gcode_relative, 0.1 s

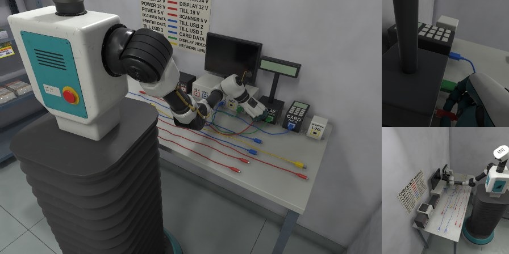R 561 -420 20, 40 -12 -91, -29 -96 0, 0, tips 16 35 106, 19 55 108, 7 45 63, -10 43 56, -22 42 51. Base. Camera -501 -496 695, 75 29 -59, 38 -92 3

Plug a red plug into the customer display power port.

G91 G1 X0.8 Y-0.1 Z-1.8
